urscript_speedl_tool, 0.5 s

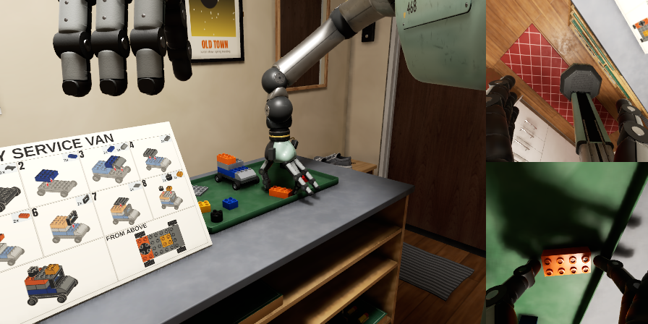R 100 368 922, 2 100 -3, 83 -3 -55, 70, tips 0 -45 145, 23 103 129, 0 43 147, -23 101 130. L -70 2 276, 0 100 0, 10 0 99, 126, tips 0 76 145, 23 -74 147, 0 -74 147, -23 -74 147. Base. Camera 397, -1 29 96, 100 4 0

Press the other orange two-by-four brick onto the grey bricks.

speedl(in_tool([-0.001, 0.003, -0.014, 0.00, 0.00, 0.00]), a=5) # right
rq_move(168) # right
set_thumb([0.000, 0.047, -0.010]) # right
set_index([0.000, -0.012, 0.010]) # right
set_middle([0.000, -0.073, -0.022]) # right
set_ring([0.000, -0.011, 0.010]) # right
speedl(in_tool([0.000, 0.000, 0.000, 0.00, 0.00, 0.00]), a=5) # left
rq_move(0) # left
set_thumb([0.000, 0.000, 0.000]) # left
set_index([0.000, 0.000, 0.000]) # left
set_middle([0.000, 0.000, 0.000]) # left
set_ring([0.000, 0.000, 0.000]) # left
set_base([0.000, 0.000, 0.000])
